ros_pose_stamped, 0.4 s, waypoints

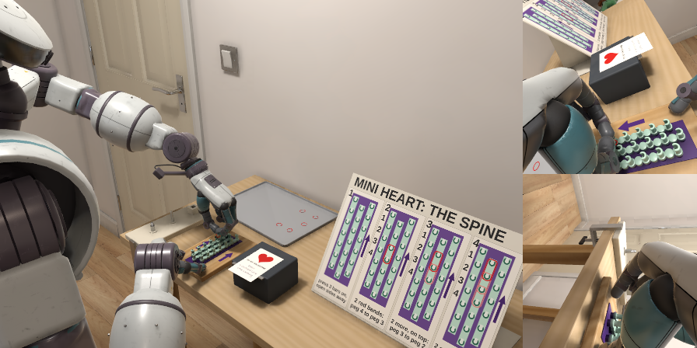R 463 191 29, 76 20 -62, -20 98 7, 43, tips 13 15 152, 21 103 153, 8 55 93. L 573 213 63, -2 -8 -100, -42 90 -6, 0, tips 24 -48 134, 28 -63 135, 8 -54 85. Camera 20 -893 832, 48 76 -44, 83 -55 -5
right_pose: {position: {x: 0.4625, y: 0.1906, z: 0.0293}, orientation: {x: -0.076, y: 0.896, z: 0.075, w: 0.431}}
right_gripper: {position: 0.0429}
right_thumb: {thumb_x: 0.0128, thumb_y: 0.0154, thumb_z: 0.1519}
right_index: {index_x: 0.0214, index_y: 0.1030, index_z: 0.1535}
right_middle: {middle_x: 0.0083, middle_y: 0.0545, middle_z: 0.0932}
left_pose: {position: {x: 0.5734, y: 0.2132, z: 0.0631}, orientation: {x: 0.215, y: -0.976, z: 0.035, w: 0.020}}
left_gripper: {position: 0.0000}
left_thumb: {thumb_x: 0.0236, thumb_y: -0.0483, thumb_z: 0.1336}
left_index: {index_x: 0.0282, index_y: -0.0629, index_z: 0.1353}
left_middle: {middle_x: 0.0084, middle_y: -0.0543, middle_z: 0.0852}

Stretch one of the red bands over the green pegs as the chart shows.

right_pose: {position: {x: 0.4639, y: 0.1903, z: 0.0133}, orientation: {x: -0.085, y: 0.901, z: 0.066, w: 0.420}}
right_gripper: {position: 0.0278}
right_thumb: {thumb_x: 0.0229, thumb_y: 0.0191, thumb_z: 0.1524}
right_index: {index_x: 0.0264, index_y: 0.0961, index_z: 0.1539}
right_middle: {middle_x: 0.0082, middle_y: 0.0542, middle_z: 0.0932}
left_pose: {position: {x: 0.5752, y: 0.2036, z: 0.0571}, orientation: {x: 0.217, y: -0.975, z: 0.037, w: 0.022}}
left_gripper: {position: 0.0001}
left_thumb: {thumb_x: 0.0248, thumb_y: -0.0517, thumb_z: 0.1323}
left_index: {index_x: 0.0287, index_y: -0.0600, index_z: 0.1339}
left_middle: {middle_x: 0.0084, middle_y: -0.0544, middle_z: 0.0851}
